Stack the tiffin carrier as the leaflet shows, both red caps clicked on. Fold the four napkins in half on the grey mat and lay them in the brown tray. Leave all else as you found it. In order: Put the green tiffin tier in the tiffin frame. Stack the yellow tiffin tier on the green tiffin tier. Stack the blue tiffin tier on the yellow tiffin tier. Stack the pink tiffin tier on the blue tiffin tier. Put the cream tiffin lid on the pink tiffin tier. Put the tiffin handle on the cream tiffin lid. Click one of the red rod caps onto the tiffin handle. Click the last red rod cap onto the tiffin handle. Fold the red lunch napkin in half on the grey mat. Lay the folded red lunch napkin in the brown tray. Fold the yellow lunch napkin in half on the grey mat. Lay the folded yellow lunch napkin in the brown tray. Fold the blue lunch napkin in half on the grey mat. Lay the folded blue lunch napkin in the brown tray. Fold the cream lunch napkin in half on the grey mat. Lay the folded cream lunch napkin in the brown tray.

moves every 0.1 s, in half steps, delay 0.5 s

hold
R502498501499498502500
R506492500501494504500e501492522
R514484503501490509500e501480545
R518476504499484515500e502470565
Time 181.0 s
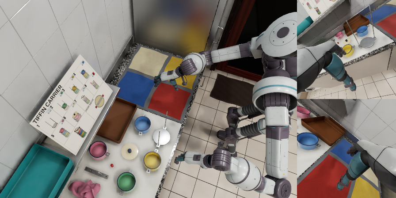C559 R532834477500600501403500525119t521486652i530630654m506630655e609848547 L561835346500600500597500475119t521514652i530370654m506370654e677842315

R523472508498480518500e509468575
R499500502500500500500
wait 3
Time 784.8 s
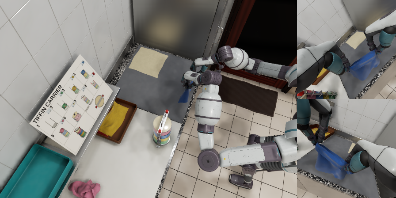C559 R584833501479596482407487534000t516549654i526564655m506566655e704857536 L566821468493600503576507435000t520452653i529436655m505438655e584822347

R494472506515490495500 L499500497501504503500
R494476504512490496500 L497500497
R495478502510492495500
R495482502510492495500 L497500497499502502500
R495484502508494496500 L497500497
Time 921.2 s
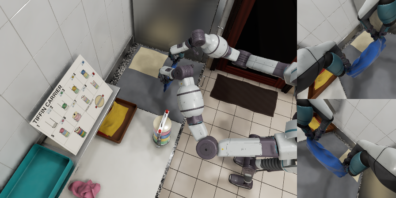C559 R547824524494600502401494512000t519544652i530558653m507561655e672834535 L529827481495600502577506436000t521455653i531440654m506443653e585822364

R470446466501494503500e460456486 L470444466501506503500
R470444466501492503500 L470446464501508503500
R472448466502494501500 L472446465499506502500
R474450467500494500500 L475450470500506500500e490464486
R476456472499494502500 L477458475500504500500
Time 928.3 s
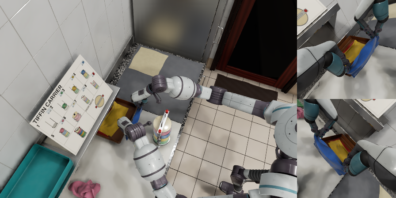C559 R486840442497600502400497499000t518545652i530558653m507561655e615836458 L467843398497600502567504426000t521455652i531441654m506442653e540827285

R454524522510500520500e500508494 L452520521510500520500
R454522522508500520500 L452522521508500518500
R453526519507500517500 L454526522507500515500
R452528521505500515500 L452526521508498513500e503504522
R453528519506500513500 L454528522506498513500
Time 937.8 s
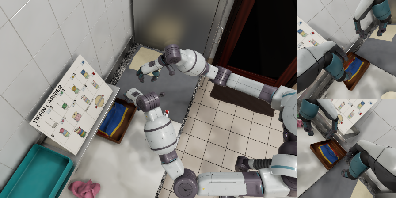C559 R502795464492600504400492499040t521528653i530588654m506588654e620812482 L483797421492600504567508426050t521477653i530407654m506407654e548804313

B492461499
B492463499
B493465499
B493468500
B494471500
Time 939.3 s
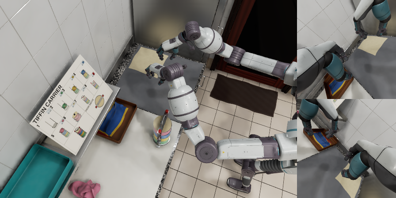C559 R532795507491600504400491500040t521528653i530588654m506588654e650812524 L513797464492600504566508426050t521477653i530407654m506407654e578804356

hold
R499512508500504500500
R494528517498508499500
R490548528498514499500
R487562538498518499500
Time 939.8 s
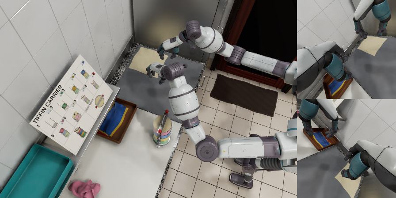C559 R533795508492600504400492500040t521528653i530588654m506588654e650812526 L513797465492600504566508426050t521477653i530407654m506407654e579804357

R485576548499522497500
R485586554497524497500
R484590558498526499500
R482590557498528499500
R482590557498528499500
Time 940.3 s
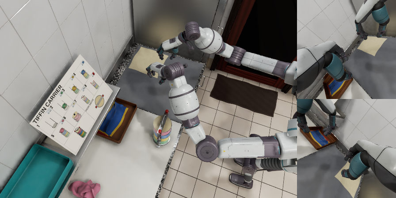C559 R532799511492600504400492505040t521528653i530588654m506588654e652815526 L514797465492600504566508426050t521477653i530407654m506407654e579804357

R482590555498528499500
R483586553498528499500
R484582550498528499500
R484584545499522497500e501514492
R483590541501516498500e501514492
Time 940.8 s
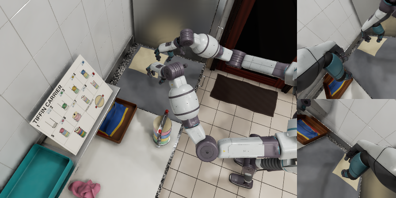C559 R528820524495600503404494526040t521528653i530588654m506588654e655823525 L514797465492600504566508426050t521477653i530407654m506407654e579804357

R482592538501510498500
R482596532500508500500
R484590528500506500500
R486582522500506500500
R489560517501504498500
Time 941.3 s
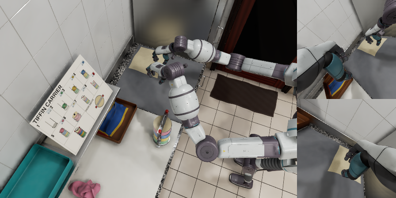C559 R523842537497600501412497548040t521528653i530588654m506588654e656829523 L514797465492600504566508426050t521477653i530407654m506407654e579804357

R492542510500504500500
R495518507
R499508502
hold
hold
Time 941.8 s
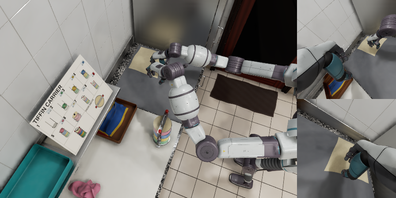C559 R519865545499600500416499554040t521528653i530588654m506588654e655832519 L513797465492600504566508426050t521477653i530407654m506407654e579804357

hold
R496502499
R491506501
R487510502
R489512500
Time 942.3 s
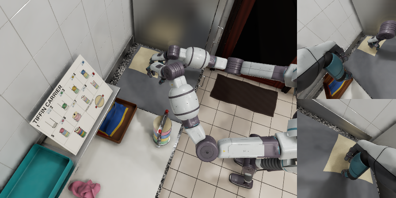C559 R518871547499600500417499556040t521528653i530588654m506588654e654833517 L514797465492600504566508426050t521477653i530407654m506407654e579804357

R494512500
R498508499
R500504500
R500504500
hold
R500506500
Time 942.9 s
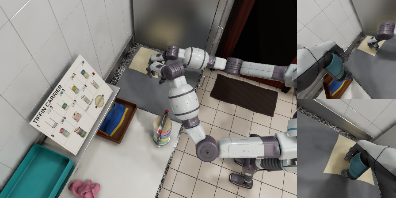C559 R516873547499600500417499555040t521528653i530588654m506588654e652831516 L513797465492600504566508426050t521477653i530407654m506407654e579804357

hold
hold
hold
hold
hold
Rt500499501
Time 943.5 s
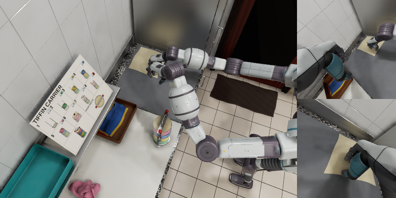C559 R516874547499600500417499555040t521528653i530588654m506588654e652832515 L514797465492600504566508426050t521477653i530407654m506407654e579804357

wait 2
R499506502501500498500t501499500
hold
R500506500501500498500
R503506497
R505504493
R508504490
R511506487
R512506483
R516506480t500497500i500498500
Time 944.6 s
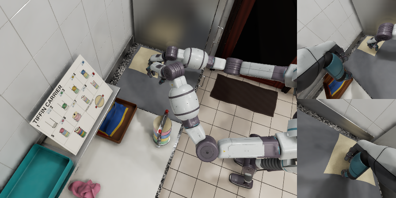C559 R516874547501600500417500555040t522528653i530588654m506588654e651831515 L514797465492600504566508426050t521477653i530407654m506407654e579804357

R517506476
R517506476
R517506476t500497501i500497500
R517506476t500497501
R517504476i500497500
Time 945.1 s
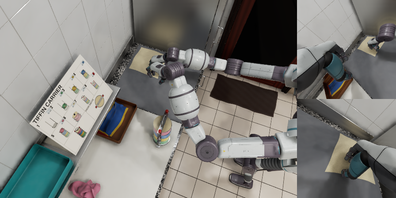C559 R518874544500600501417500556039t522529653i530590655m506588654e653834516 L514797465492600504566508426050t521477653i530407654m506407654e579804357

R517506476i500497500
R519506477
R520506475
R520506475
R518506474t500496500
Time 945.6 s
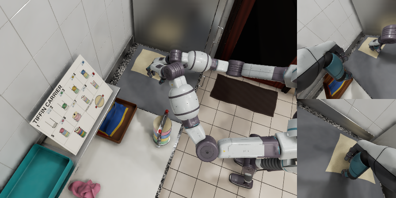C559 R522873539500600501417500556039t521529653i530589655m506588654e657838516 L514797465492600504566508426050t521477653i530407654m506407654e579804357

R517506476i500499499
R514506479
Rt501500500
Rt501501500
Ri500499500
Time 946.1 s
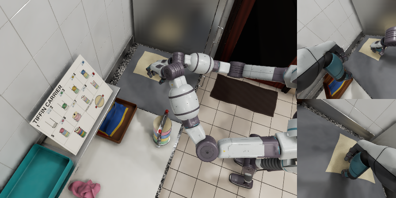C559 R527873533500600501417500556039t521528653i530587655m506588654e661843517 L514797465492600504566508426050t521477653i530407654m506407654e579804357

R501504498498500499500t501501500
hold
R502504494i500499500
R505506491499500497500
R508506488
R512506483i501498500
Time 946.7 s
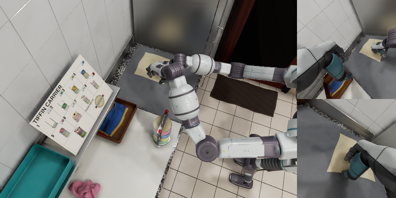C559 R529874531500600500417500555041t521527653i530588654m506588654e663845517 L514797465492600504566508426050t521477653i530407654m506407654e579804357

R514506479
R517506476i501497500
R518506474i500496500
R517506476499500497500i500495499
R517506476i500494499
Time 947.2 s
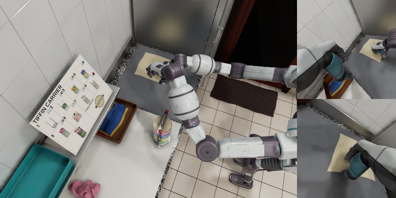C559 R529873530500600500417500556042t522527653i529590655m506588654e664846517 L514797465492600504566508426050t521477653i530407654m506407654e579804357

R517506476
R518504474499500497500i500495499
R518504474
R518504474
R517504476i500497500
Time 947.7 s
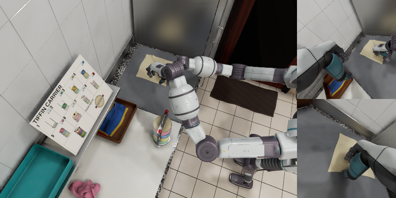C559 R533873524500600500417500556042t522527653i530590655m506588654e666849517 L514797465492600504566508426050t521477653i530407654m506407654e579804357

R517504476
R517506476i500498500
R517506476499502497500
R518506474
R518506474
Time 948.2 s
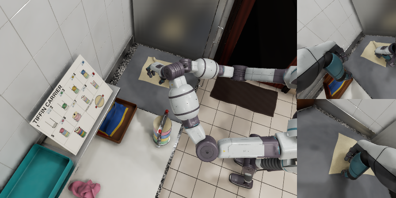C559 R537874519500600500417500556040t522527653i530587654m506588654e669852516 L514797465492600504566508426050t521477653i530407654m506407654e579804357

R518506474
R518506474
R518506474
R518506474
R518506474
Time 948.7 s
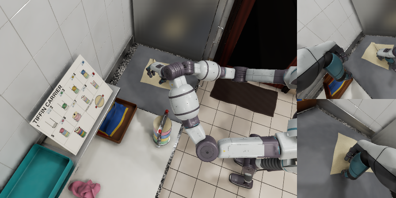C559 R541874514500600500418500557041t522527653i530588655m506588654e672855515 L514797465492600504566508426050t521477653i530407654m506407654e579804357

R516506474
R516506474499500497500
R518506474
R518504474
R518506474
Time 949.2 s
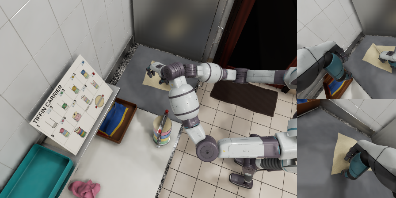C559 R546874508500600500418500557041t522527653i530589655m506588654e674858514 L514797465492600504566508426050t521477653i530407654m506407654e579804357

R516506474501500498500
R518506474
R516506474499500497500
R511504483
Ri501496499
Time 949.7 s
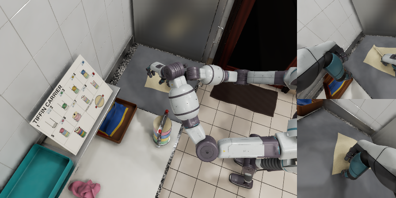C559 R550874502500600500418501558041t522527653i530588655m506588654e676861513 L514797465492600504566508426050t521477653i530407654m506407654e579804357

hold
hold
Ri500498500
hold
hold
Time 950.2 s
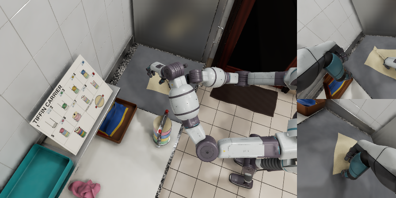C559 R553874497500600500418500558041t522527653i530588655m506588654e678863512 L514797465492600504566508426050t521477653i530407654m506407654e579804357

R500492500500500500500t500502500m500498500
R501482503t500505500i499496500m500495500
R502470511t500509500m500491500
R502466524t500510500i500497500m500495500
R503474546500496500500t500504500i500496500m500495500
R505486563500490500500t500503500m500496500
R507498575498488499500i500496500
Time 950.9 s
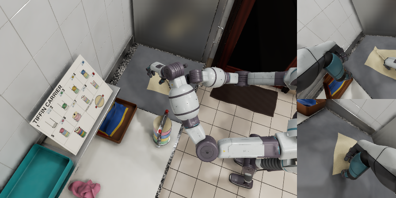C559 R553873497501600500418501558038t522528653i530585654m506588654e677863512 L514797465492600504566508426050t521477653i530407654m506407654e579804357

R507498577498490499500i500499500m500500499
R507498575499490502500t500509498i500495499m500498499
R507498575499490502500t499501500i500499500m500500501e526482541
R503506575500490500500t500505498i500497499m500498500
R497510573500488500500t500497501i500502501m500501501
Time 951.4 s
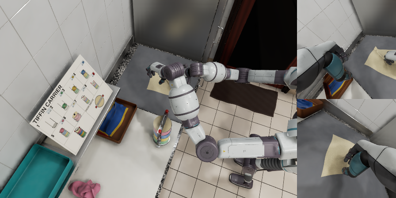C559 R554867507501600500416501554022t522537653i530579654m506578654e678860516 L513797465492600504566508426050t521477653i530407654m506407654e579804357

R494518564500490500500i500501501m501500500
R492522552499492502500m500501500
R490520539499494502500
R494514528501494503500t500499500
R497506514
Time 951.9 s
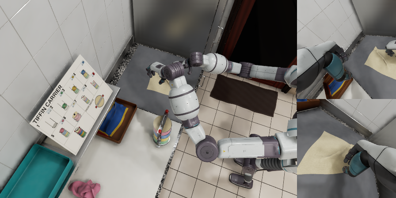C559 R555867526501600500411501546014t522542652i530576654m506577654e684856526 L514797465492600504566508426050t521477653i530407654m506407654e579804357

hold
R498500499500500500500
hold
hold
hold
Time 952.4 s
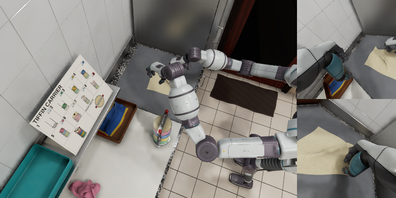C559 R553871537500600500408501540018t521539653i530577655m506578654e686853529 L513797465492600504566508426050t521477653i530407654m506407654e579804357

hold
R499504497
R495508496
R493510495
R495508496
R498508499
R500506500
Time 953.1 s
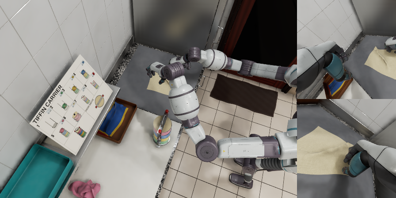C559 R553872537500600500408501540019t521539653i530577655m506578654e686853530 L513797465492600504566508426050t521477653i530407654m506407654e579804357

R500506500
hold
hold
hold
hold
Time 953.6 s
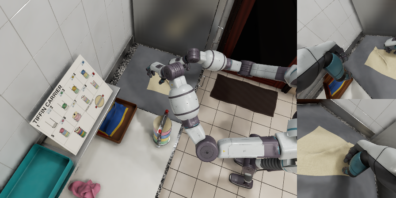C559 R552873536500600500408500540019t521538653i530577655m506578654e685854529 L513797465492600504566508426050t521477653i530407654m506407654e579804357

R504506499501502498500t500501500
R509506499501506498500
R513506498500508500500
R515506499498508499500
R515506499499508497500i500498499
R515506499501508498500i500497499
R516506497501508498500i500497499
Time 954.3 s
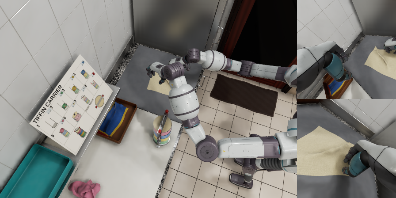C559 R552873536500600500409500541019t521539653i530578655m506578654e686854528 L514797465492600504566508426050t521477653i530407654m506407654e579804357

R516504497501508498500i500496499
R514506497501508498500t500499500
R514506497501510498500
R515506495499510497500i500497499
R517506495499508497500
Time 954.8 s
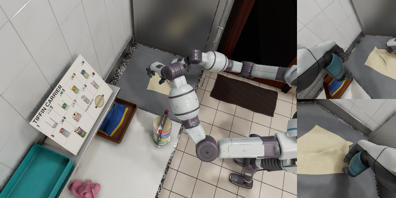C559 R555874536500600500412500547019t522539653i530579655m506578654e688856528 L514797465492600504566508426050t521477653i530407654m506407654e579804357

R517506495501508498500
R517506495501508498500i500499500m500499500
R517506493500508500500t500501500i500501500
R517506493500508500500t500505499i500499500
R517504493499508497500t500509498i500496499m500497499
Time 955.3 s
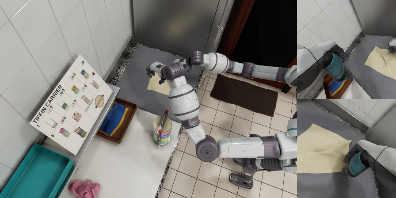C559 R559874535500600499416500554018t522539653i530577654m506578654e689858528 L514797465492600504566508426050t521477653i530407654m506407654e579804357

R517506493499508497500t500507498
R512506496499508497500t500504499
R507504498t500499500i500501500
Rt500496501i500502501
R503504499500500500500t500495501i500503501
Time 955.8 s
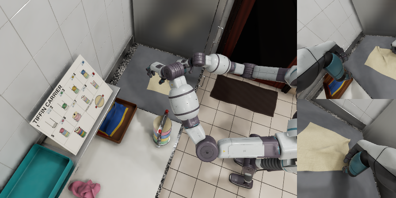C559 R563874534499600500420499559014t522543652i530575654m506579654e692860527 L514797465492600504566508426050t521477653i530407654m506407654e579804357

Rt500496501i500503501m500500501
Rt500496501
Ri500503501
hold
hold
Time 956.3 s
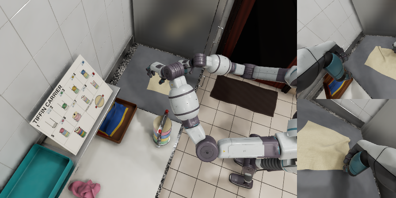C559 R565874533501600500422501563008t522546651i530572653m506577653e693861526 L514797465492600504566508426050t521477653i530407654m506407654e579804357

R502504501t499497501
R509504499500502500500
R513504498
R517504500
R517506500498502499500
R517506500499504497500
R516506497
R516506497501502498500
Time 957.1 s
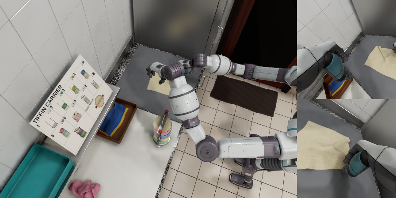C559 R565874533500600500422500563014t522541653i530575654m506577654e693861527 L514797465492600504566508426050t521477653i530407654m506407654e579804357

R516506497500502500500
R518506498499504497500
R518504498499504497500t500498500i499498499
R516504497
R516506497501502498500i499498500
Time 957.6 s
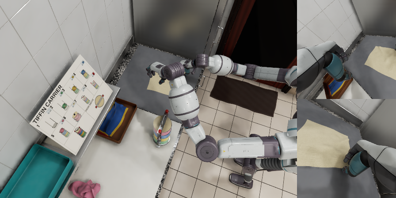C559 R569874532500600500423500564017t521540653i530578655m506577654e696862527 L514797465492600504566508426050t521477653i530407654m506407654e579804357

R516504497
R516504497501502498500
R516506497499504497500i500497499
R512506496i500496499
hold
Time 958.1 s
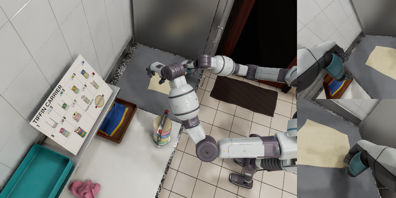C559 R573874532500600500425500566018t521539653i530578654m506577654e699863527 L514797465492600504566508426050t521477653i530407654m506407654e579804357

hold
R503504499t500499500i500497499m500501500 L499502502t500499500i500501500m500501500
R503500499t500496500i500501499m500505500 L505506510
R500494500500498500500t500492500i500506499m500508500 L512512521499498497500
R497482501500496500500t500490500i500512500m500510500 L521522535499496497500
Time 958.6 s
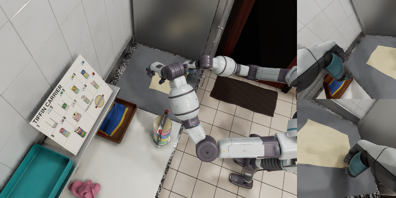C559 R576873531500600500427500568019t521539653i530578655m506577654e701864527 L514797465492600504566508426050t521477653i530407654m506407654e579804357

R497474503500494500500t500489500i500513500m500511500 L527528548497494497500
R491472507500494500500 L534538559498492495500
R483476511500494500500i500505500 L538542567498492495500
R476486513500492500500 L539546569498492495500
R472494513500490500500 L537548568498492495500
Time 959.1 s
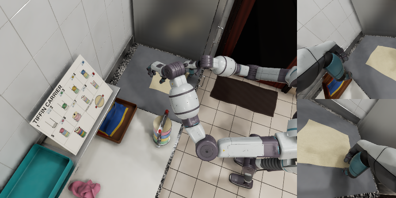C559 R576873531500600500426500567028t521534653i530581654m506583654e701864527 L515799467493600504567507426049t521476653i530407654m506407654e579805358

R469498515500488500500 L533556561498492495500
R467498516500488500500 L528566552499494496500e512524532
R466500518500488500500 L519578541499494497500
R464498517499488502500 L512584532
R466498518499490502500 L507588522500498500500
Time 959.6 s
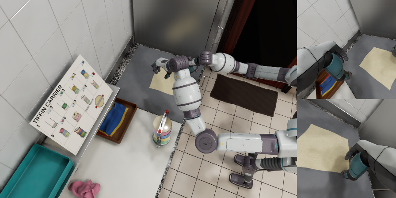C559 R573868533500600500422500563047t521525653i530592654m506592654e698861529 L524808483497600501572503431048t521476653i530407654m506407654e580808369

R466498518499490502500 L502590513502498501500
R466498518501490503500 L500590511502496501500
R466500518502488501500 L499592508
R469498516500488500500 L500590511500498500500e516538497
R471498515499488502500 L499592510500498500500e516534497
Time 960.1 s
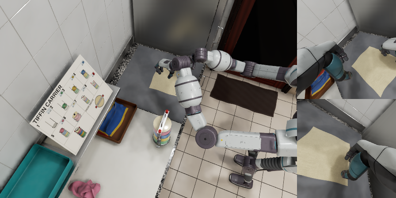C559 R564867537501600500416501554047t521524653i530592654m506592654e692857530 L530827494500600499575500434048t521476653i530407654m506407654e584815377

R472506513499490502500 L499592510e517536500
R474514512 L499590510500498500500e519538500
R478520509500496500500 L499582508e516534502
R485522507502496501500 L497570508502498501500
R489518507501496503500 L501554504
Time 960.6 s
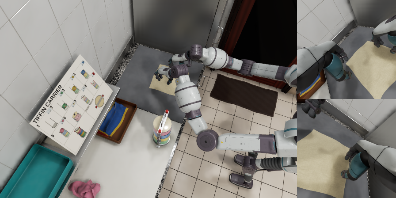C559 R556867541501600500411501546047t521524653i530592654m506592654e686853530 L530850497500600500577500436048t521476653i530408654m506407654e588827377

R494514504 L501538503500498500500
R497508503500498500500 L501518503
hold
hold
hold
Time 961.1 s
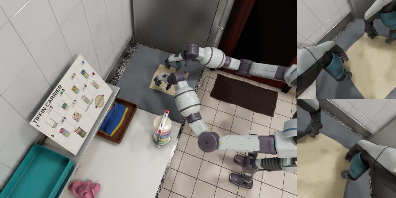C559 R550870544500600500409500541047t521524653i530592654m506592654e683851529 L529870499500600500578500437048t521476653i530408654m506407654e592835378

hold
R501502498 L500502500
R499506496 L501508498
R498510495 L501514496
R498512495 L502516494
R499510497 L501512496
R501510498 L501510498
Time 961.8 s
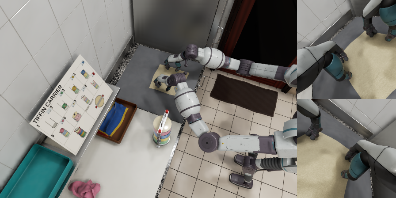C559 R549872544500600500408500540047t521524653i530592654m506592654e683852529 L530874499500600500578500438048t521476653i530408654m506407654e594837378

L500512500
R498512499i500500501
R498512499t501499501
Lm500501500
Rt501499500 L498510499t500502500
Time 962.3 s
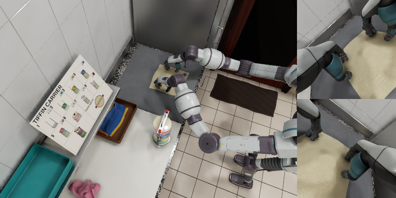C559 R549874543500600500408500540047t521524653i530592654m506592654e683852528 L530876499500600500578500438048t521476653i530408654m506407654e594839377

hold
R498512499 Lm501502500
Lt501502501
Ri501501500
L500510500
Rt501499501
Lt500503500
hold
